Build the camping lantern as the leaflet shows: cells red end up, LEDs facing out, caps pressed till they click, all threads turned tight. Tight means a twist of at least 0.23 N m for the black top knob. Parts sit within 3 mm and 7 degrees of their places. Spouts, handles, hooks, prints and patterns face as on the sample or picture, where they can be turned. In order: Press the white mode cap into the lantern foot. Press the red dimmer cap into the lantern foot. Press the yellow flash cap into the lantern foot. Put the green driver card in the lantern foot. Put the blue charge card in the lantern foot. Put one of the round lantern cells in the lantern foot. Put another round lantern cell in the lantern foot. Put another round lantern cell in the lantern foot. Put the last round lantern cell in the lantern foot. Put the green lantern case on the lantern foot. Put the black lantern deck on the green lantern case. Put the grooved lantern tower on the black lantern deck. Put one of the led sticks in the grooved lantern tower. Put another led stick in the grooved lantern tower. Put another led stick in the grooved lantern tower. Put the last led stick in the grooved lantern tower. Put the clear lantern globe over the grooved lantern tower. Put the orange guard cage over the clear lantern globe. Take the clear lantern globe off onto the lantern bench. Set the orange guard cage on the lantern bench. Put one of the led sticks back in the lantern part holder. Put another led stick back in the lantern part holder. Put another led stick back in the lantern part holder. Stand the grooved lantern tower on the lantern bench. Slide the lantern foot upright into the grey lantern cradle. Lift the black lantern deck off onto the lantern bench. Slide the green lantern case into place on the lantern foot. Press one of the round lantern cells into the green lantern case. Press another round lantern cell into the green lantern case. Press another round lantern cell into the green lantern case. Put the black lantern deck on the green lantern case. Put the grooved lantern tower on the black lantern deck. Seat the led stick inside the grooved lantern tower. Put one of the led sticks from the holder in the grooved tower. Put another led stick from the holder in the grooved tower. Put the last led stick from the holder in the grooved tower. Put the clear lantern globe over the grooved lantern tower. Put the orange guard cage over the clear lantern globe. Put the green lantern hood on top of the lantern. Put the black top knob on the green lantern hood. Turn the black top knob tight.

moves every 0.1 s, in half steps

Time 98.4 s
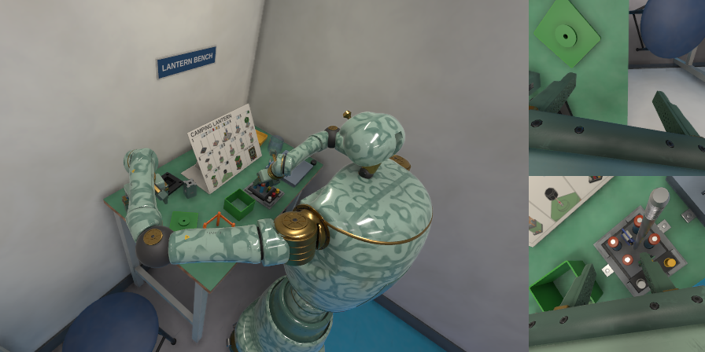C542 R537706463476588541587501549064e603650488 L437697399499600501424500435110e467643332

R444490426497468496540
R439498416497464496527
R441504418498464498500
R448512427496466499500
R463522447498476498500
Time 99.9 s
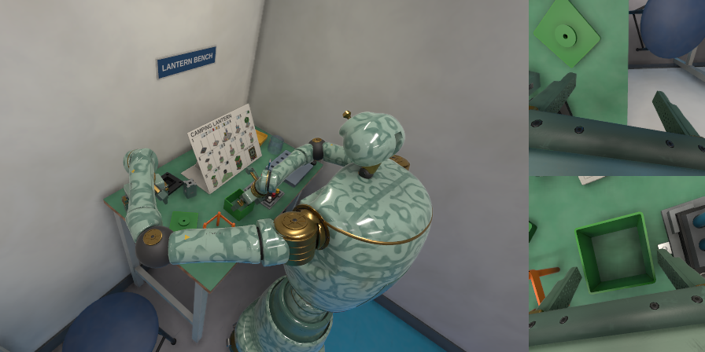C542 R518717438467590527563500577110e588659474 L436698399499600501424500435110e467643332

R502532498
R502524500502498500500
R502514500
hold
hold
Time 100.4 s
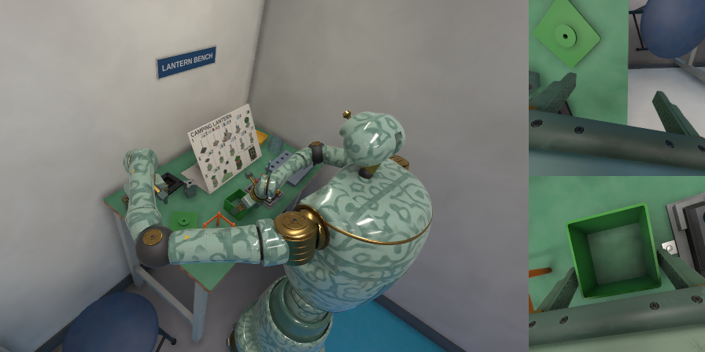C542 R518722438467590528563499578110e588662473 L436698399499600501424500435110e467643332

R502498500500500500483
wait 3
R500500500500500500496
hold
hold
R500486500
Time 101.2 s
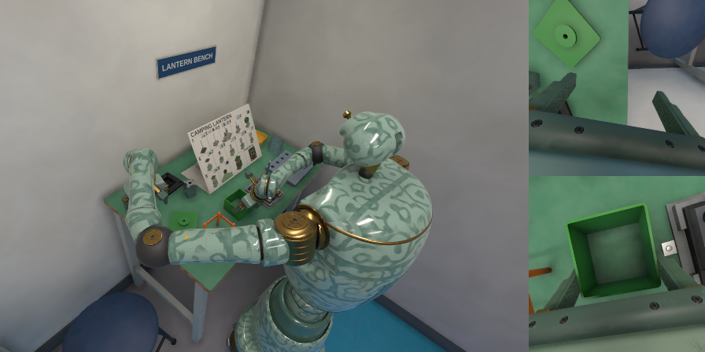C542 R519721438467590528563499578095e588662473 L436698399499600501424500435110e467643332

R500468500
R500442500
R502418500
R503402504
R505396505
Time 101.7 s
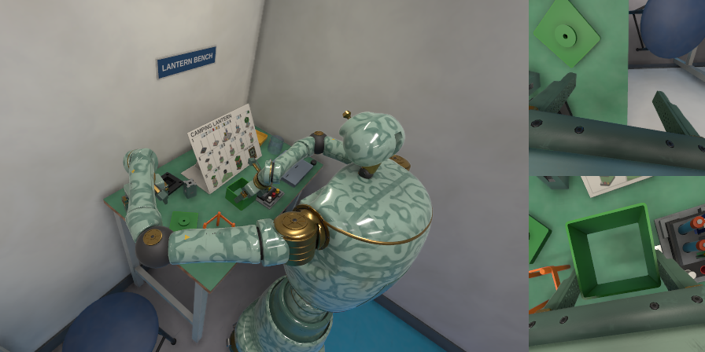C542 R519701439466590527563500578095e587652476 L436698399499600501424500435110e467643332

R510394511
R515394516
R522398527500498500500
R530404538
R540416550502496500500
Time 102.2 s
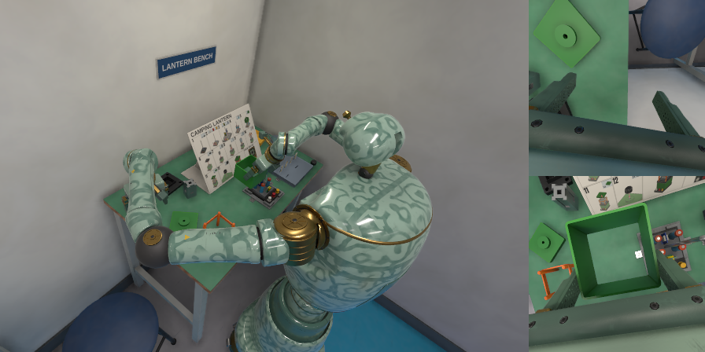C542 R525674446465590527561500579095e591631483 L436698399499600501424500435110e467643332

R548430559502496498500e565464541
R555450570500496498500
R561470578500496498500
R563494577502496500500
R558512572502496500500
